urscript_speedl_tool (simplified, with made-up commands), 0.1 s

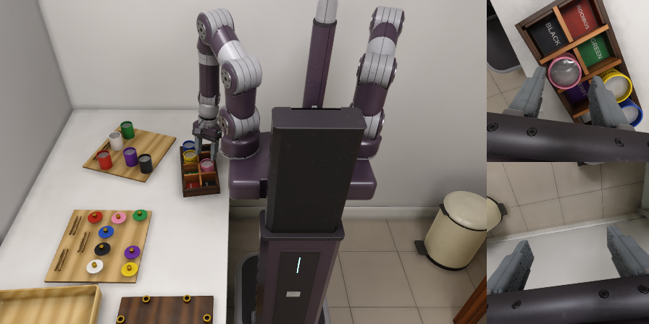R 456 960 1243, 0 100 0, -100 0 -1, 94. L -125 959 1114, -9 98 -17, -88 0 48, 55. Base. Camera 1072, 1 67 74, 100 -1 0

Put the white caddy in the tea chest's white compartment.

right: speedl(in_tool([0.003, -0.004, 0.000, 0.00, 0.00, 0.00]), a=5)
right: rq_move(0)
left: speedl(in_tool([0.040, 0.186, -0.069, -0.06, -0.02, 0.51]), a=5)
left: rq_move(105)
set_base([0.000, 0.000, 0.00])
